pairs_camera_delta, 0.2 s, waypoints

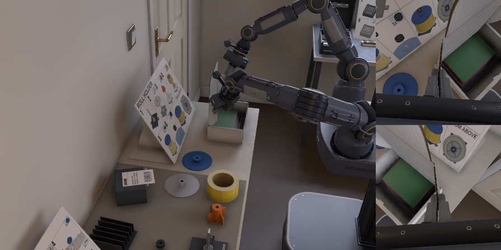R 173 -213 1986, -44 86 25, -54 -48 69, 2. L 114 -59 1766, -29 44 85, 84 -31 44, 2. Base. Camera 1141, 0 -82 -57

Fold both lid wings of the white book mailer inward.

R: position x=+5 y=+4 z=-6 rotation rx=+0.0 ry=+7.8 rz=+5.4 grip=-2 | L: position x=+8 y=-3 z=+4 rotation rx=+0.0 ry=-7.7 rz=-5.5 grip=-2 | base forward=+0 left=+0 turn_left=+0.0
